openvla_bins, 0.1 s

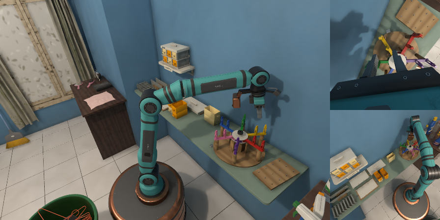R 519 19 1002, 29 82 49, -32 57 -76, 38. Base. Camera 1718, -11 -83 -55

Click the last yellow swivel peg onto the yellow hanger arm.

116 128 128 128 128 128 89 128 128 128
